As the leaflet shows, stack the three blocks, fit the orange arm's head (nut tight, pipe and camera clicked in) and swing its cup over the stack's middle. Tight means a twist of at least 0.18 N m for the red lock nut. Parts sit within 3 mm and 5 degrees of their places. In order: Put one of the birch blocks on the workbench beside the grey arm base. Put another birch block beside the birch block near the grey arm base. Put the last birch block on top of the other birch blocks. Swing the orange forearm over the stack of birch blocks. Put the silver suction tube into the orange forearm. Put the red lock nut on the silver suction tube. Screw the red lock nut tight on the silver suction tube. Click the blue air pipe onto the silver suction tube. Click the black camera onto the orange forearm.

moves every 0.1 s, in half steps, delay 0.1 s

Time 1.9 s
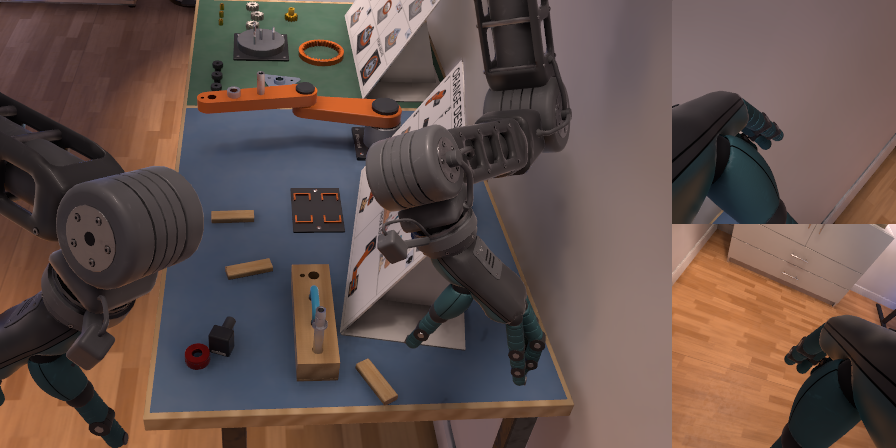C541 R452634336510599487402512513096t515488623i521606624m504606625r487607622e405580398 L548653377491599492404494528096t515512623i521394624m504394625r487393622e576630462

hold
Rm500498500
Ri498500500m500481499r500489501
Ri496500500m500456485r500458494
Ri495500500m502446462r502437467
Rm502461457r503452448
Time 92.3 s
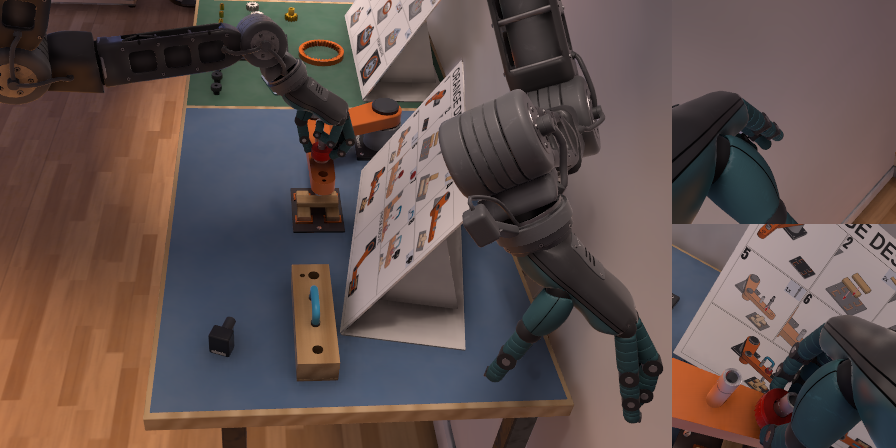C541 R508683510499600501598501482028t516523624i524566625m505566625r490543556e398631486 L560628349493596473404501528096t515512623i521394624m504394625r487393622e578621443

R502500492498536501500
R500500493497538499500e505494536
R499500491497538499500
R499500491498536501500
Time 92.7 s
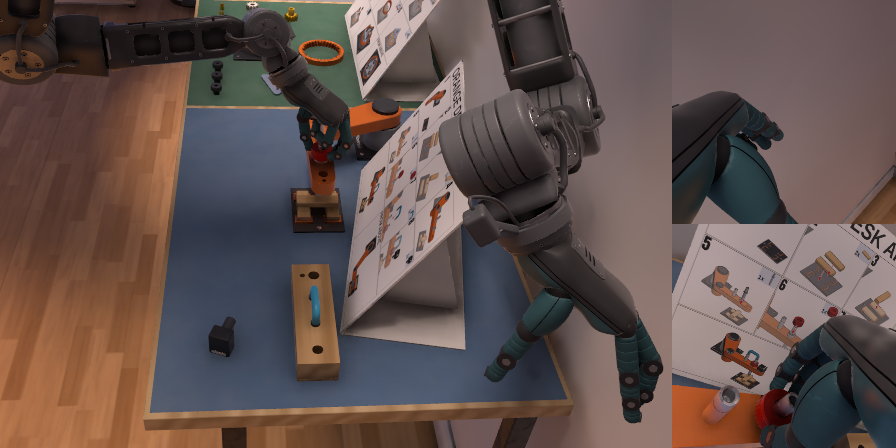C541 R508683511499600500591501458028t515523624i524566625m505566625r490543556e399630494 L561628349493596473404501528096t515512623i521394624m504394625r487393622e578621443

R499500491500536500500m501497499
R499500491500538500500
R499500491498538501500
R499500491498538501500
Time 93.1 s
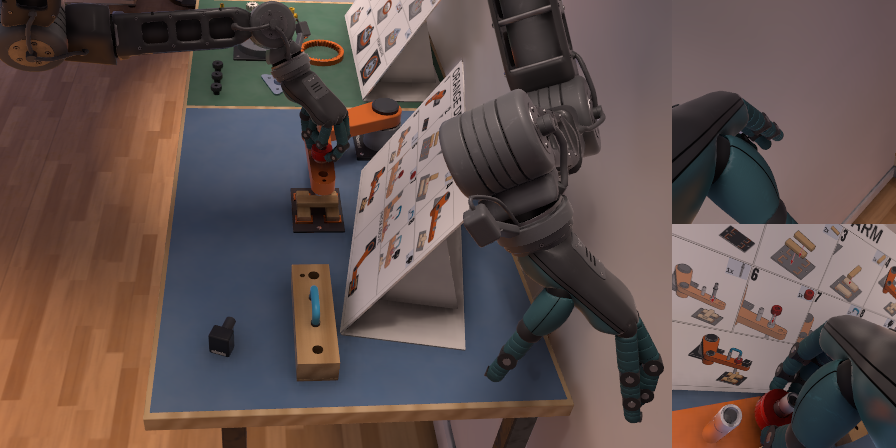C541 R507683510499600501577501436028t515522624i525566625m506566625r490543556e401628501 L560628349493596473404501528096t515512623i521394624m504394625r487393622e578621443

R499500491498536501500
R499500491498534501500
R499500491498524501500
hold
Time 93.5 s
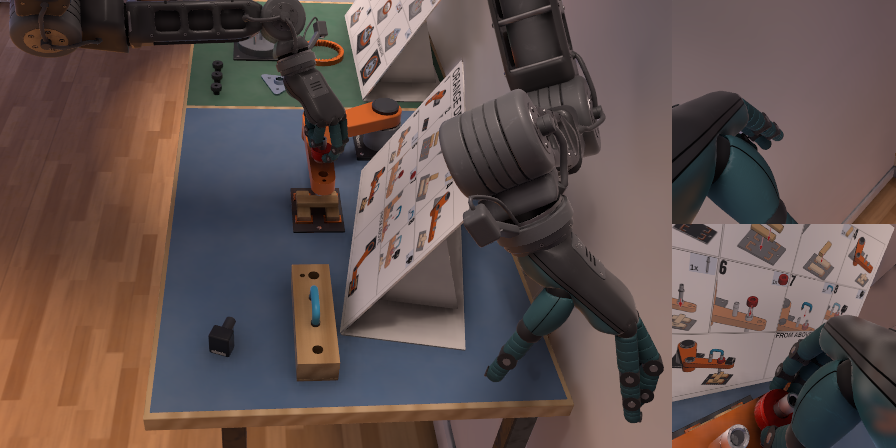C541 R507683510499600501560501420028t515522624i524565625m507566625r490543556e405626508 L561628349493596473404501528096t515512623i521394624m504394625r487393622e578621443

hold
R502500492t500510498i499496499
R506500490498498501500t500503500i500499500m500499500
R505500492498486501500t500499500i500501500m500501500
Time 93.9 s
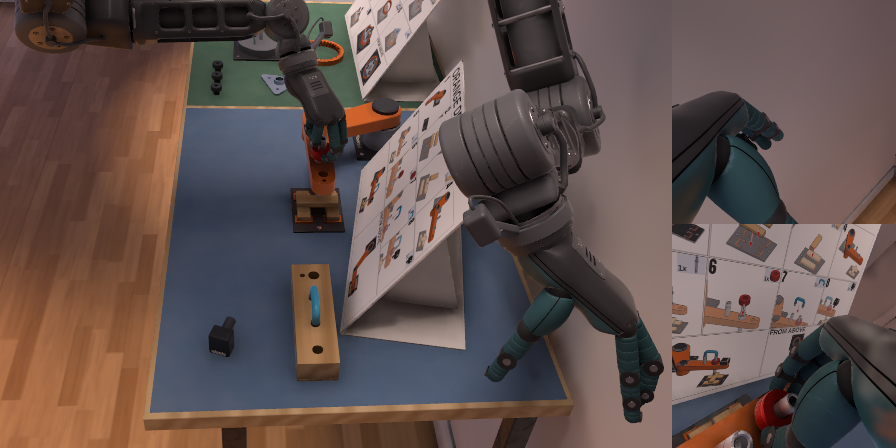C541 R508683510499600500558501419029t515521624i524565625m506566625r490543556e405626508 L560628349493596473404501528096t515512623i521394624m504394625r487393622e578621443

R502500496500472500500t500498500i500504500m500504500
R498500501500464500500t499497499i500506500m500506500e480510463
R497498502500464500500t499496499i500510500m500509500r500498504
R499498505500464500500t500496500r500497506
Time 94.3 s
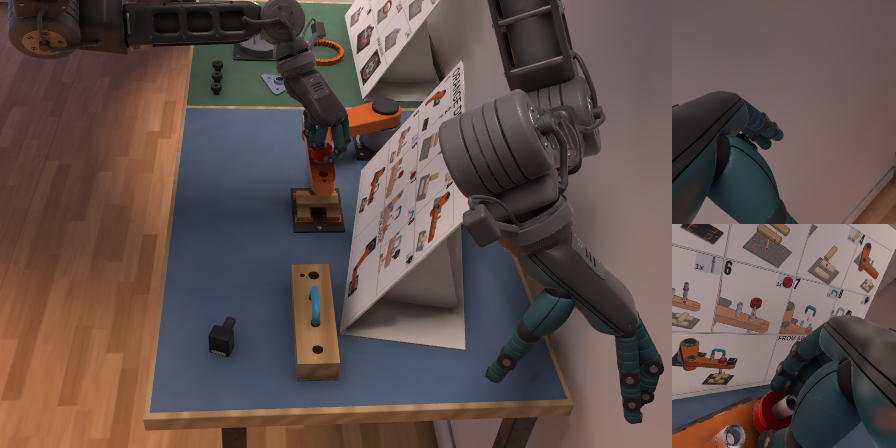C541 R508683510498600500574501433041t515516624i525572625m507572625r490542557e402628502 L560628348493596472404501528096t515512623i521394624m504394625r487393622e578621443

R497500507500464500500t500501500i499505500r500498506
R498500504500462500500t500502501r500500505
R498500501500462500500r500500504
R502498499502464499500t500501500
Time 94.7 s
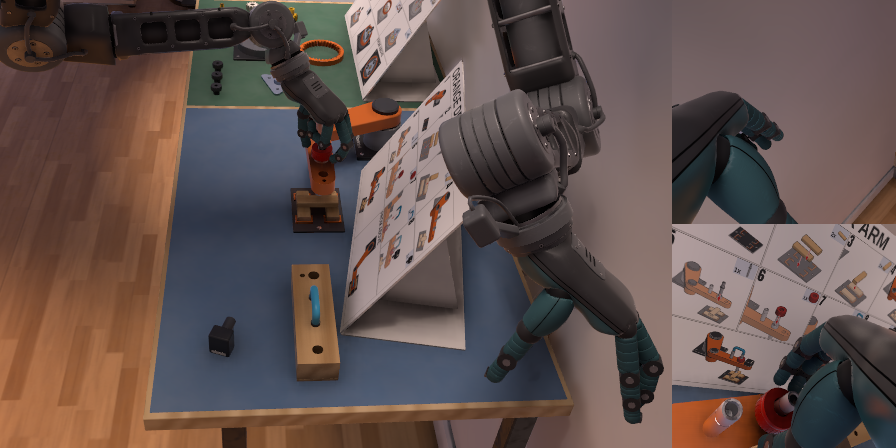C541 R507683511498600499588501452045t515516624i524576625m507576625r490540564e399629495 L560628348493596472404501528096t515512623i521394624m504394625r487393622e578621443

R503500501502464499500m500500501
R500500500500464500500
R499500498500464500500e499512452
R500500500501464502500
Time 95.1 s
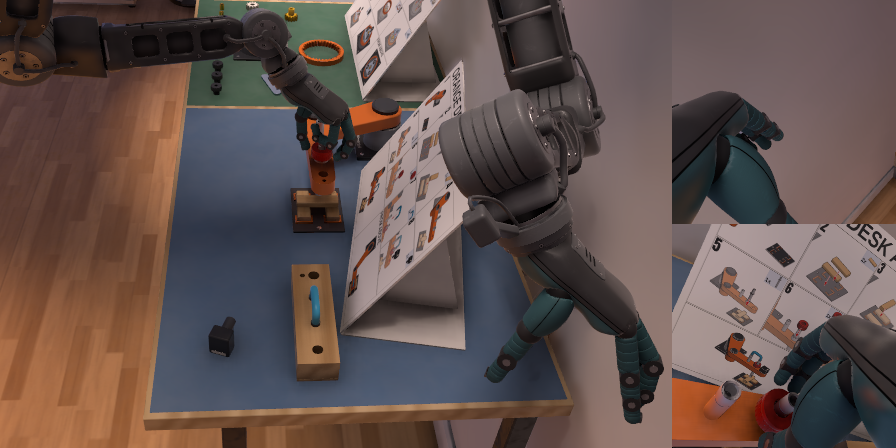C541 R507683511498600499597501476044t515517624i524576625m507576626r490540566e398631487 L560628348493596472404501528096t515512623i521394624m504394625r487393622e578621443

R502500499501464502500
R501500502502464499500
R500500500502464499500
R499500498500464500500
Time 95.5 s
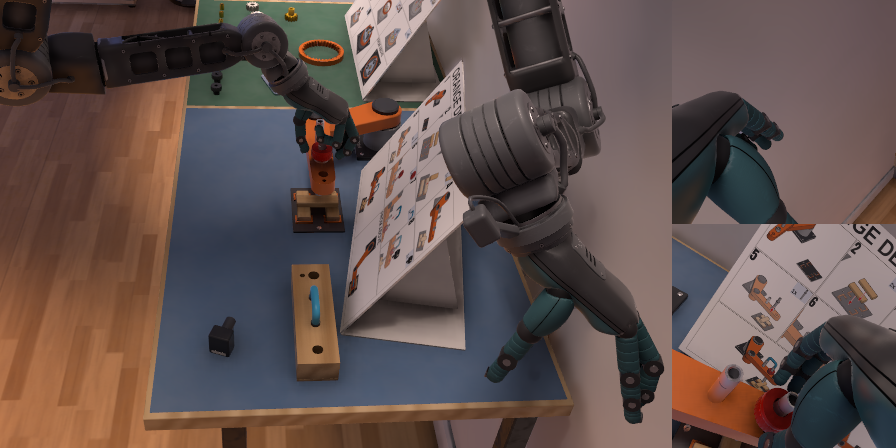C541 R507683510499600500600501505044t515517624i524576625m507576626r490540566e399633477 L560628348493596472404501528096t515512623i521394624m504394625r487393622e578621443

R502498499500464500500
R500500500501464502500
R500500500501464502500
R500500500501464502500e526502442
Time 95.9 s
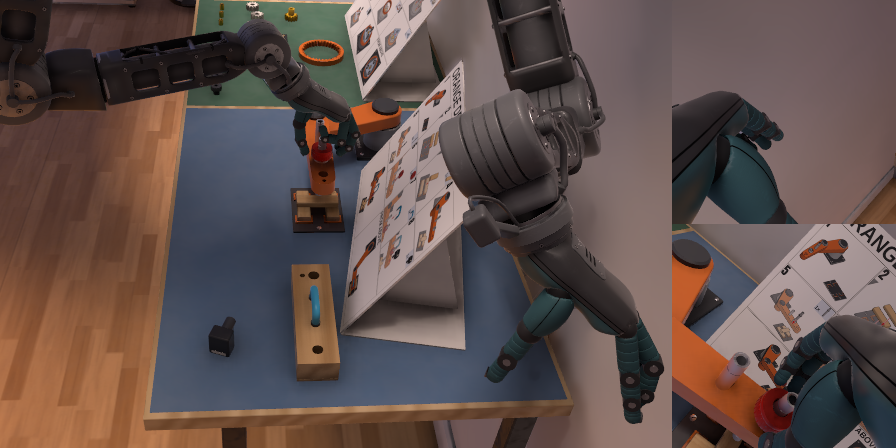C541 R507682510498600499596502527044t515517624i524576625m507576626r490540566e403634467 L560628348493596472404501528096t515512623i521394624m504394625r487393622e578621443

R500500500502466499500
R499502498500466500500
R500502500501464502500
R500500500501464502500
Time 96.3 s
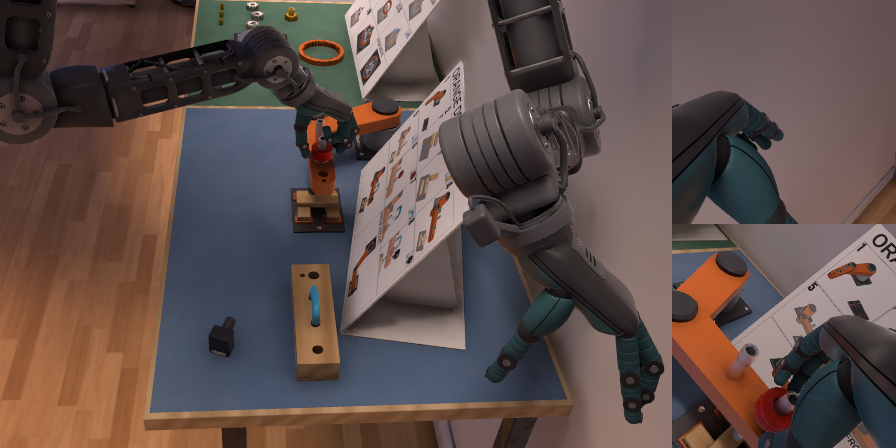C541 R507682510499600499587502550044t515517624i524576625m507576626r490540566e409634457 L560628348493596472404501528096t515512623i521394624m504394625r487393622e578621443

R502500499500464500500
R500500500500464500500
R500500500501464502500
R502500499503464501500
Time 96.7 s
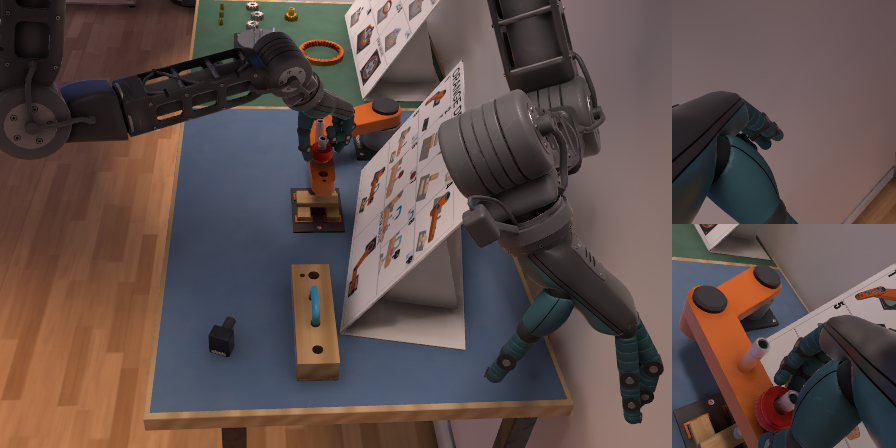C541 R507682510499600499571502570044t515517624i524576625m507576626r490540566e416633447 L560628348493596472404501528096t515512623i521394624m504394625r487393622e578621443

R502500499503466501500
R500500500500478500500
hold
hold
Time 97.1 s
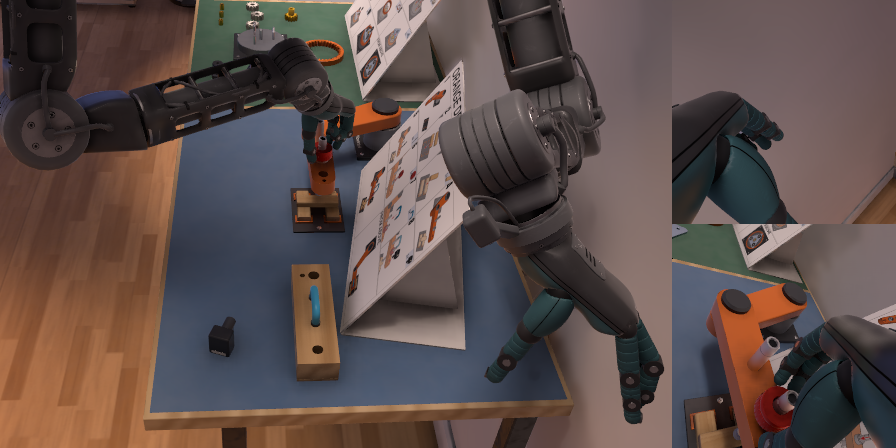C541 R508682510499600499556501583044t515517624i524576625m507576626r490540566e421632442 L561628348493596472404501528096t515512623i521394624m504394625r487393622e578621443

hold
R500500500t500505500i500495500m500494500
R498500501503500501500
Ri500495500m500494499
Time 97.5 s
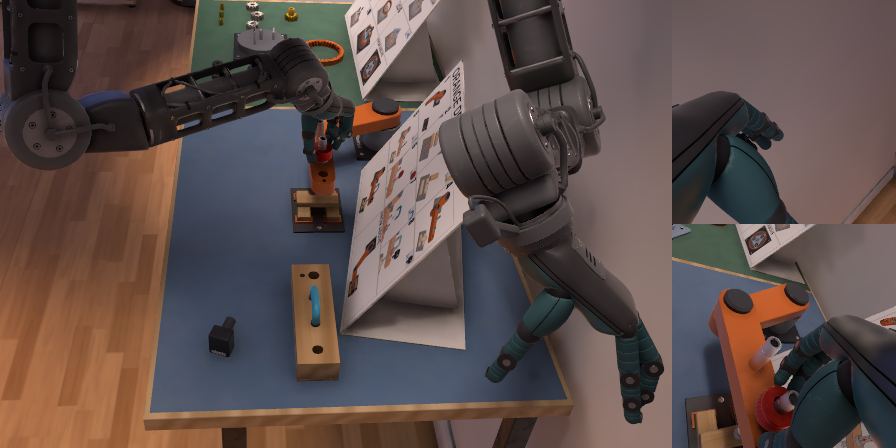C541 R508682510499600500556501583039t515519624i524574625m507573626r490540566e421632442 L560628348493596472404501528096t515512623i521394624m504394625r487393622e578621443

R499500498t500504500i500495500m500494500
Ri500495500m500495500
Rt500504500i500495500m499500500
Rt500503500i500499500m500498499
R497500499500508500500t501508499i499497499m500495498r500501498
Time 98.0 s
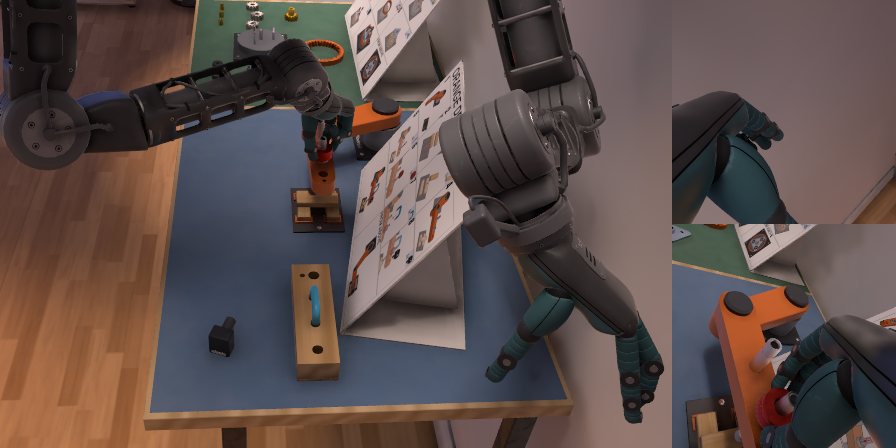C541 R507682510498600501556500583031t515523624i524569626m506569626r490540566e421632442 L560628348493596473404501528096t515512623i521394624m504394625r487393622e578621443

R497500499500544500500t501510498i499495499m500493498r500500497
R498500501498582501500r500500497
R497500502498604501500t501511497i499492498m499491497r500500497
R496500500499610498500t501512497m500490497r500500497
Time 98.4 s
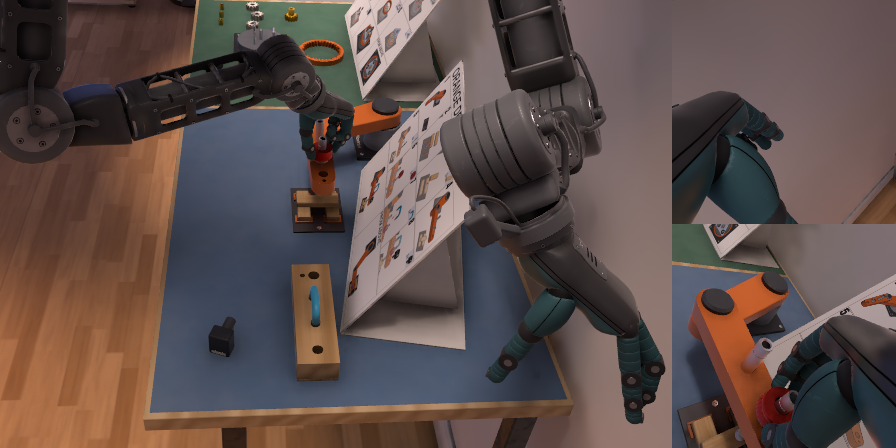C541 R507682510498600501583502556030t515524624i524569626m506569626r490540562e407634458 L560628348493596473404501529096t515512623i521394624m504394625r487393622e578621443

R496500500499610498500r500500497e427486655
R495500499497610499500m500491497r500501497
R496500500498610501500r500501497e481474644
R494500501498610501500
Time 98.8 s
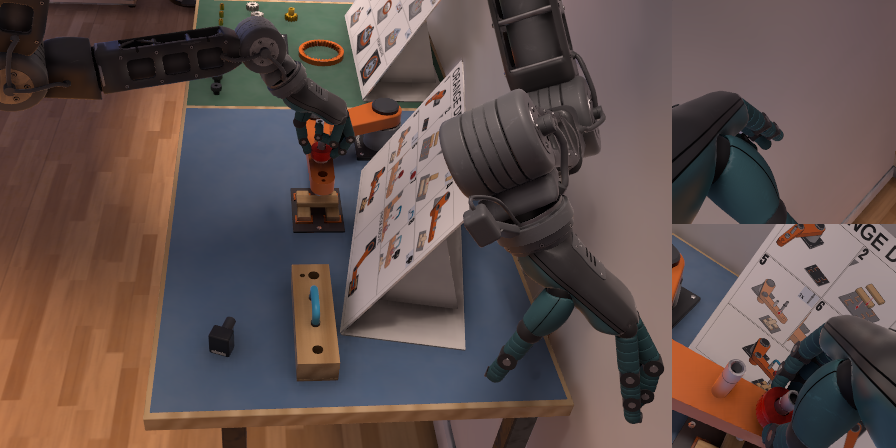C541 R507683511498600501599502483029t515524624i524569625m507568626r490541558e397630489 L561628348493596473404501529096t515512623i521394624m504394625r487393622e578621443

R496500500498610501500e529474618
R496500500497604502500r500501499
R498500501496568500500
R498500501498528501500
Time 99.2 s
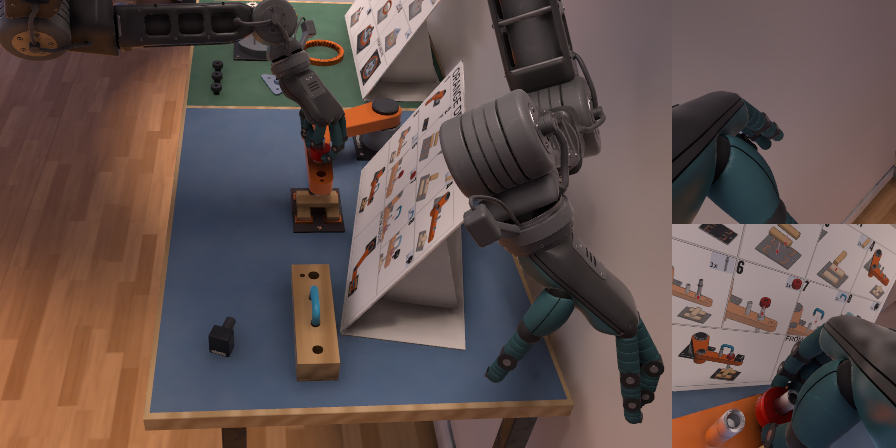C541 R506683511499600501562502422029t515524624i524569625m507568626r490542557e403626509 L561628348493596473404501529096t515512623i521394624m504394625r487393622e578621443

R497500499500506500500
hold
hold
R502500499t500509498i499494499m500494498r500501500
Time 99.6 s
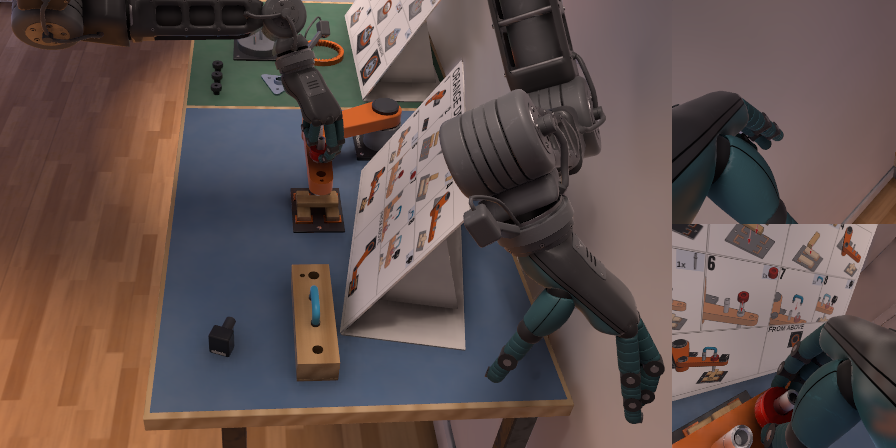C541 R506683511499600500558501418029t515524624i524568625m507568626r490542556e404625509 L561628348493596472404501528096t515512623i521394624m504394625r487393622e578621443

R504500500500492500500t500503500i500498500m500498500r500501500
R504500500501456502500t500499500i500501500m500501500r500499500e481512460
R500500500501418502500t500498500i500504500m500504500r500499500
R499500498500396500500t500496500i500506500m500505500e462524397
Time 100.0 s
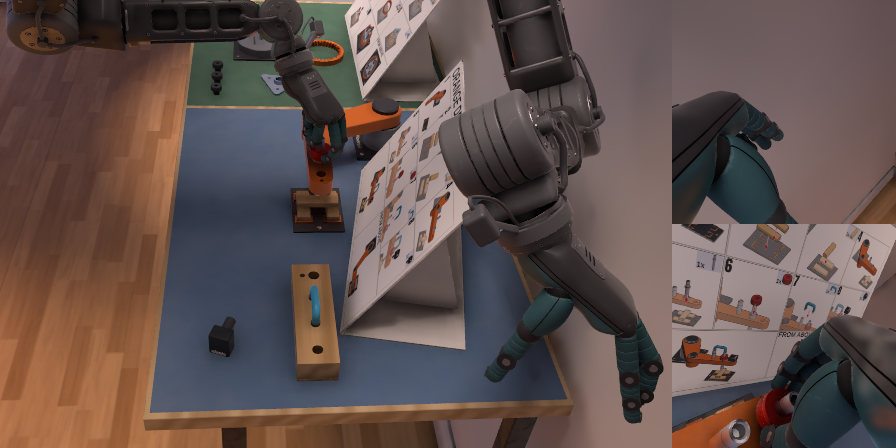C541 R507683511498600501578502438033t515522624i524570626m507570626r490542556e400627502 L560628348493596472404501528096t515512623i521394624m504394625r487393622e578621443

R499498498500390500500t500494500i500507500m500509500r500499504
R502498499502390499500t500496500m500506500r500498506e499528366
R503498501502390499500i500502500r500498506
R502500499502390499500m500500499r500500505
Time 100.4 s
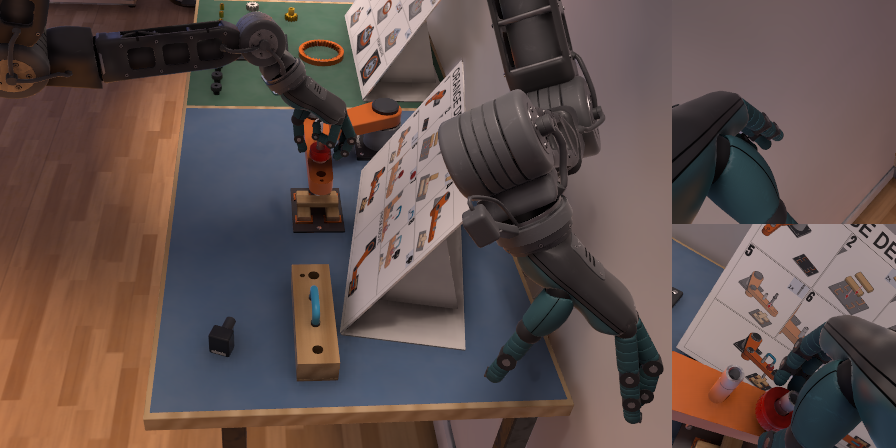C541 R506683510498600499598502519045t515517624i524577626m507577626r490540563e399633477 L560628348493596472404501528096t515512623i521394624m504394625r487393622e578621443

R502500499503390501500r500500504
R500500500503390501500
R500500500503396501500
R500500500503432501500
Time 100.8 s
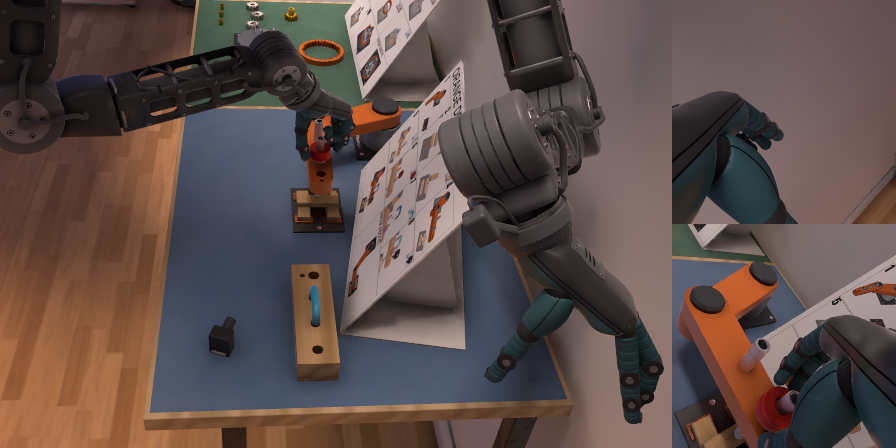C541 R507683510499600499561501579045t515517624i524577626m507577625r490540566e415633448 L561628348493596472404501528096t515512623i521394624m504394625r487393622e578621443

R500500500504470502500
hold
R500500500501500502500
Rt500505500i500494500m500496500
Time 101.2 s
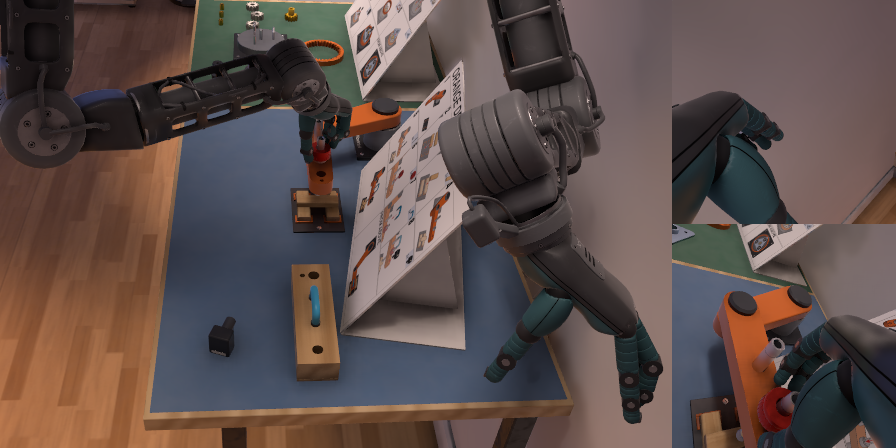C541 R507683510498600500556501583045t515517624i524577626m507577625r490540566e419632444 L560628348493596472404501528096t515512623i521394624m504394625r487393622e578621443

hold
Rt500505500i500494500m500496501
Rt500504500i500494500m500496501
Rt500504500i500494500m500495500
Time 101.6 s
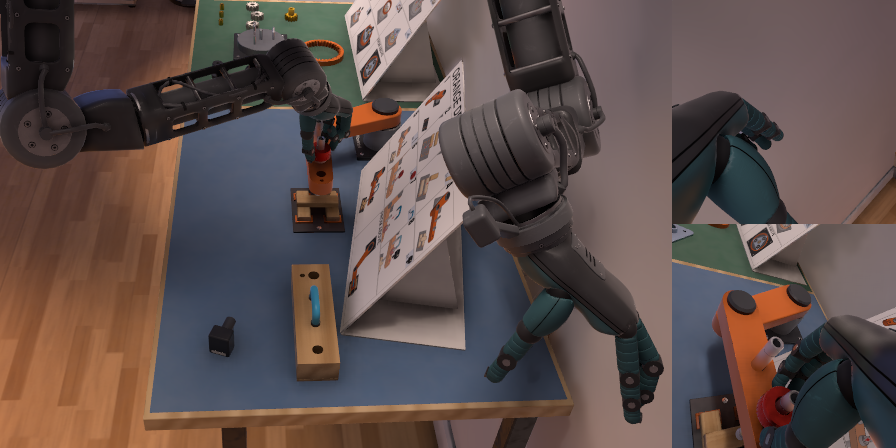C541 R507683510498600500556501583033t515523624i524570626m507572626r490540566e419632444 L560628348493596473404501528096t515512623i521394624m504394625r487393622e578621443

Rt500504500i500499500m500494500
R500500500500506500500t500500499i500497499m500499499
R500500500500542500500t500505499i499495499m500497499
R500498500499582498500t500510498i499492498m499495498r500500497
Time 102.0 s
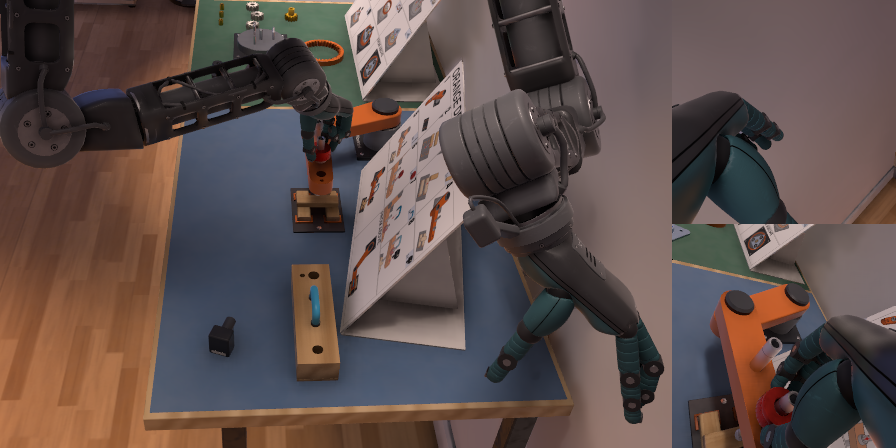C541 R507683510498600501571501571030t515523624i524568626m507569625r490540566e416633447 L561628348493596472404501528096t515512623i521394624m504394625r487393622e578621443

R498498501499606498500t500508499i499494499m499497499
R500498500499610498500t501508499i499494499m500497499r500500497e415498646
R502498499497610499500t503510498i499493498m500496498r500500497
R502498499497610499500t503511497e460476652
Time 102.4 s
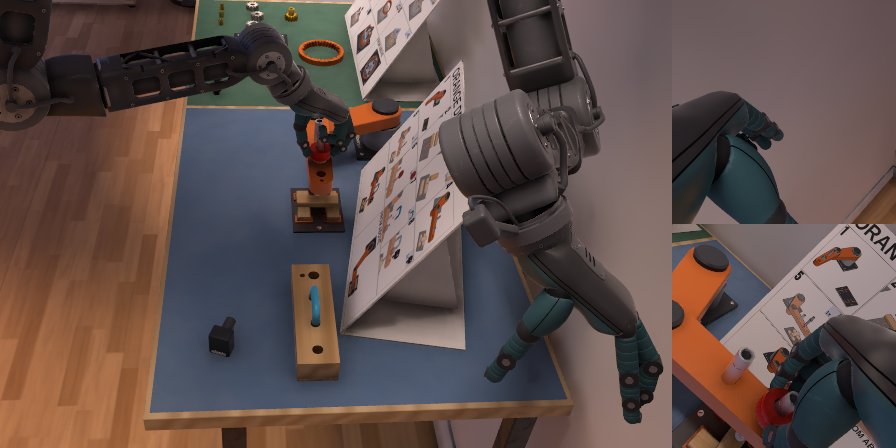C541 R507683510498600501600502502029t515524624i524568626m506568625r490540561e399633475 L560628348493596473404501529096t515512623i521394624m504394625r487393622e578621443

R500500500497610499500t502513497i498492498m500496499r500500497
R502498499497610499500r500501497e509470632
R503498501497610499500
R502498499497604499500m500495499r500501498e548476600
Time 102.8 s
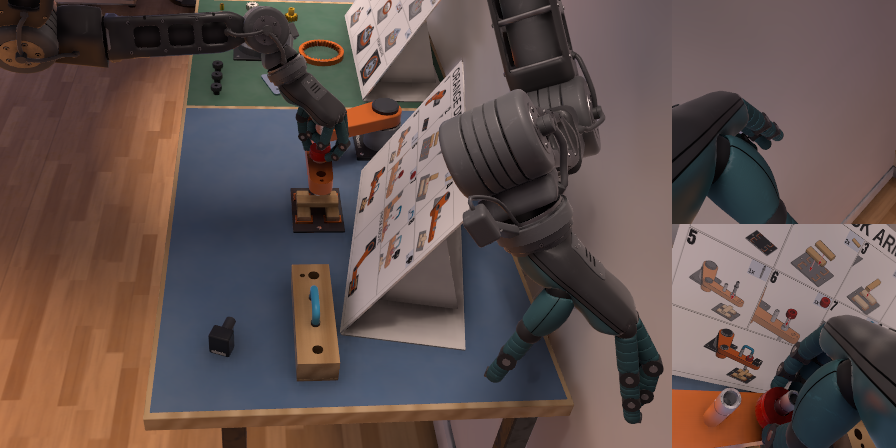C541 R506683511498600501580502440028t514524624i524568626m506568625r490541558e400627502 L560628348493596473404501529096t515512623i521394624m504394625r487393622e578621443

R502498499497568499500r500501498
R502498499498528501500
hold
R502498499500502500500t503509499i499494499m500498499r500501499
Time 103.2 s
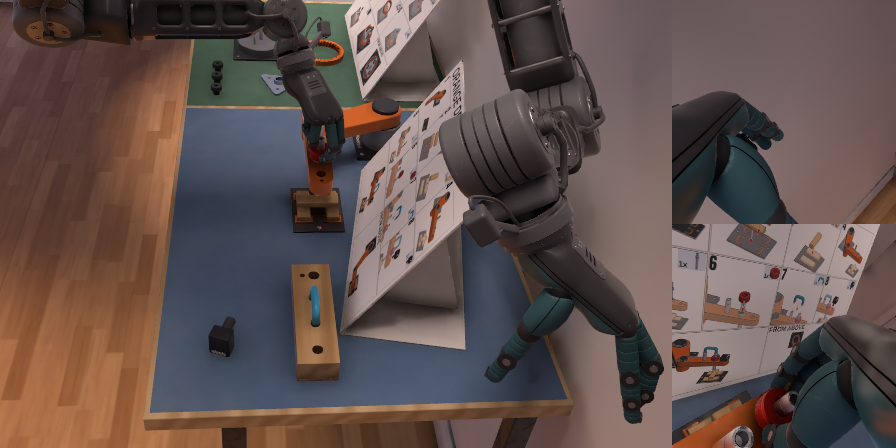C541 R506683511498600500558501419028t514524624i524567626m506567625r490542556e404625510 L560628348493596473404501528096t515512623i521394624m504394625r487393622e578621443

Rt503509498
hold
Ri499494498
hold
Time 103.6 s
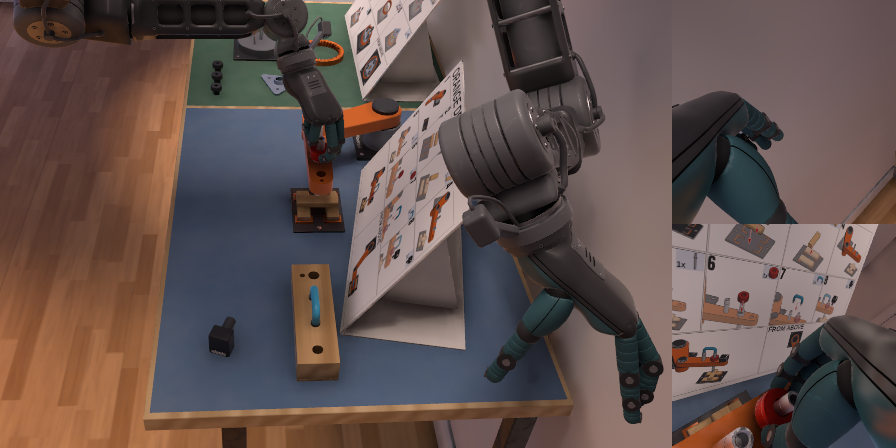C541 R507683511498600500558501418029t515523624i524567625m506568625r490543556e405625510 L560628348493596472404501528096t515512623i521394624m504394625r487393622e578621443

hold
hold
R503498501
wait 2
Rt501505499i500497499m500499499
Rt501500500i500501500m501500500
Rt500498500i500502500m500502500
R502498499t500496500i500504500m500504500
Rt500494500i500508500m500508500r500499502
Rr500499505
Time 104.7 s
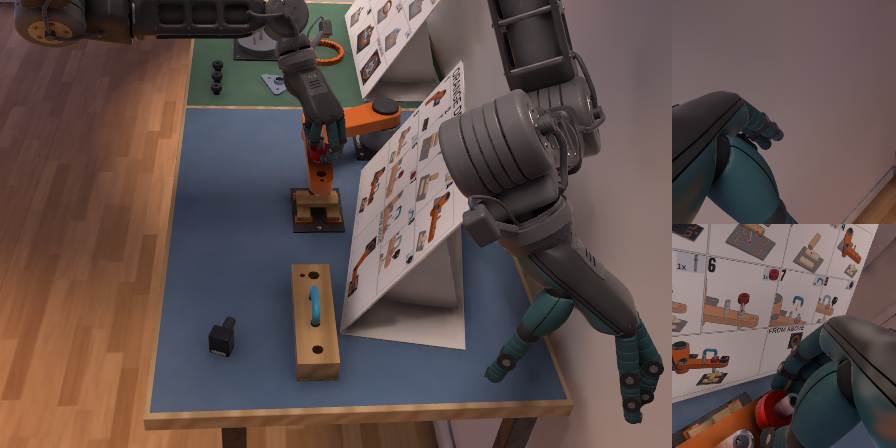C541 R507682511499600500558501418036t515520624i524571625m506571625r490543556e405625510 L560628348493596473404501528096t515512623i521394624m504394625r487393622e578621443

Rt500498500r500499506
Rr500499506
R500502500500476500500r500499505
R502500499500436500500
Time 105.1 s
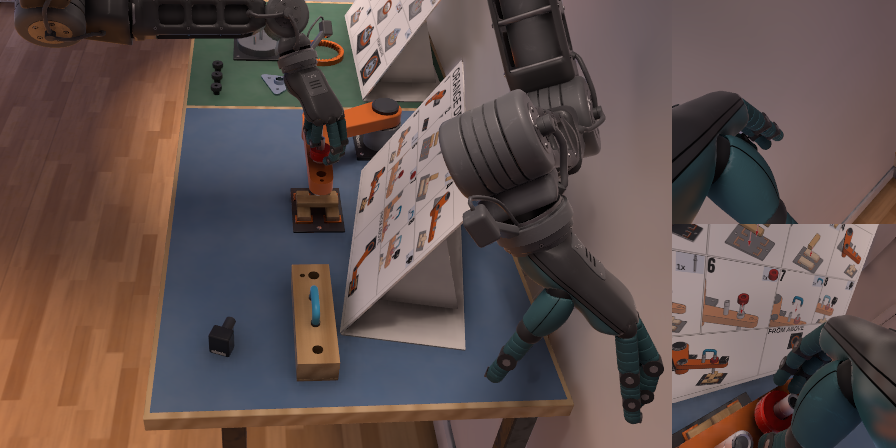C541 R507682511498600500562501421045t514516624i524576626m506577625r490541564e404625509 L561628348493596473404501528096t515512623i521394624m504394625r487393622e578621443

R501500497500404500500r500499502e457524409
R501500497500392500500
R502500499502390499500r500500501e487530373
R500498500502390499500
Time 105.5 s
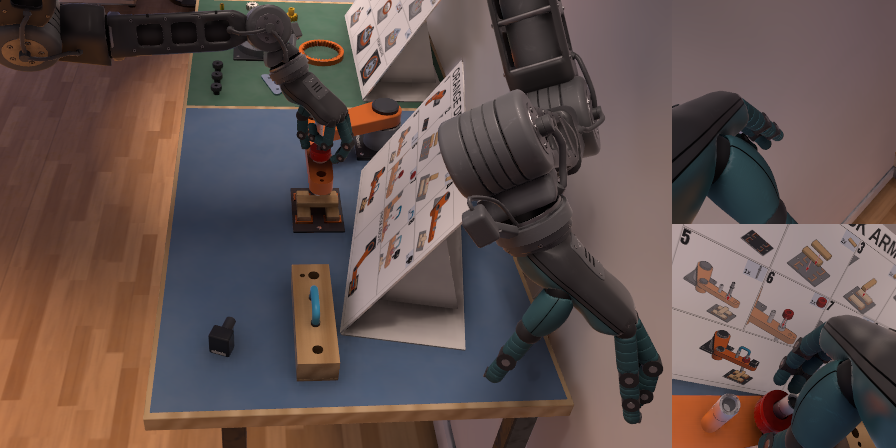C541 R507683510498600500598502480045t514516624i524576626m506577625r490540566e398630489 L560628348493596472404501528096t515512623i521394624m504394625r487393622e578621443

R499498498502390499500
R500498500503390501500e560518343
R501500502503390501500
R500500500503390501500
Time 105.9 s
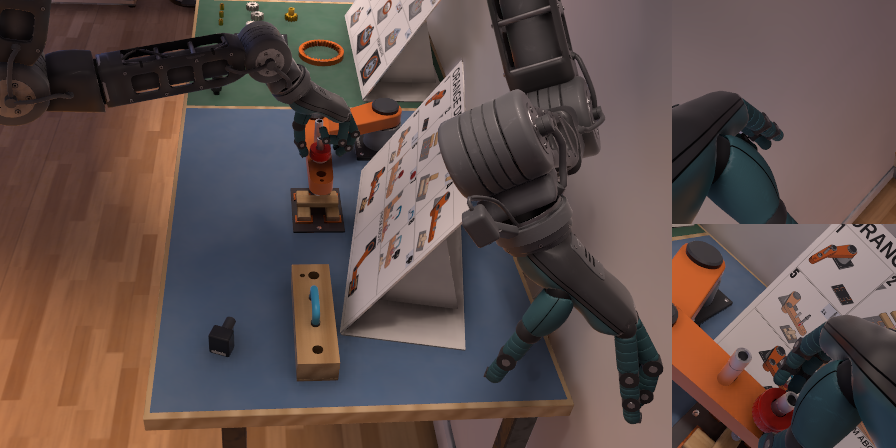C541 R507682510499600499589502545045t514516624i524576626m506577625r490540566e408634459 L560628348493596472404501528096t515512623i521394624m504394625r487393622e578621443

R498500501503412501500
R500498500501454502500
R499500503502486503500
R498500501
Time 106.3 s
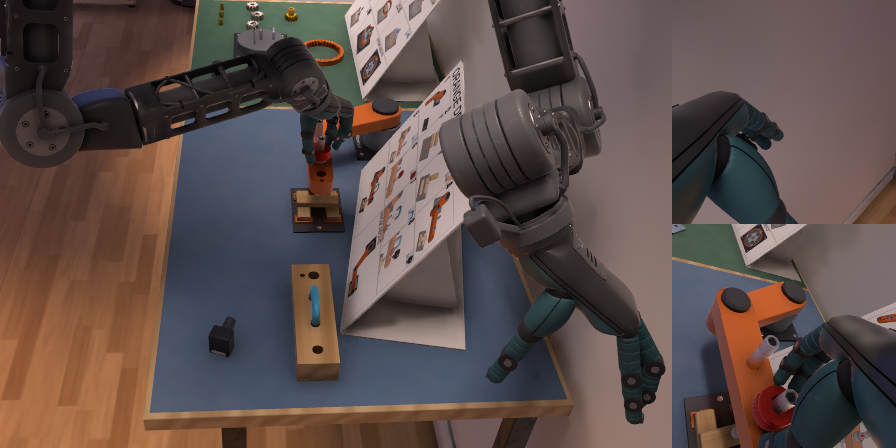C541 R507682510499600499557501582045t514516624i524576626m506577625r490540566e419633445 L561628348493596472404501528096t515512623i521394624m504394625r487393622e578621443

hold
hold
Rt501505500i500494500m500495500
hold
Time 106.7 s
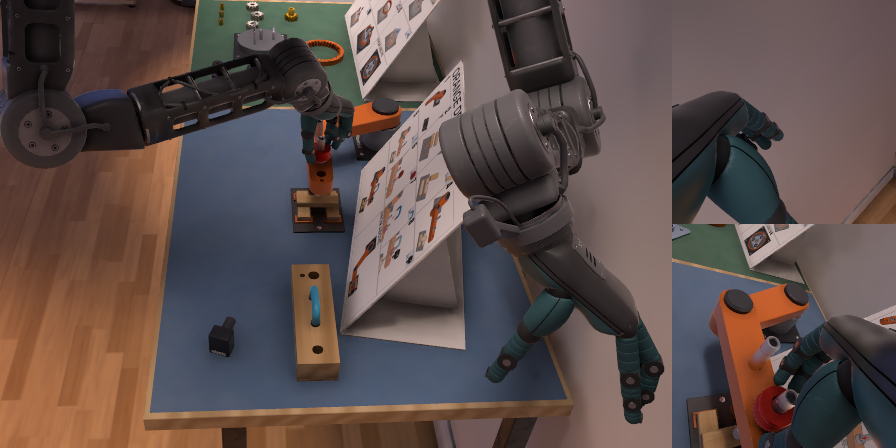C541 R507682510498600500557501582045t514517624i524576626m506576625r490540566e419632445 L560628348493596472404501528096t515512623i521394624m504394625r487393622e578621443

Rt500505500i500494500m500495500
Rt500504500i500494500m500495500
Rt500504500i500499500m500496500
Rt500504500m500495500
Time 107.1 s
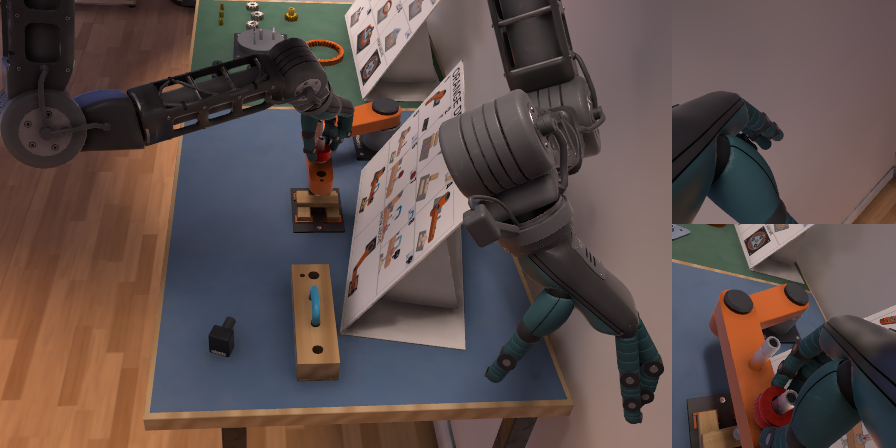C541 R507682510498600500557501582032t515523624i524569626m506569625r490540566e419632445 L560628348493596473404501528096t515512623i521394624m504394625r487393622e578621443

Rt500499500m500495500
Rt500503499i499496499m500499499
Rt501508498i499493498m500497498r500500498
Rt501514497i499492498m500495498r500500497
R500500500500522500500r500500497
R498500501499564498500r500500497
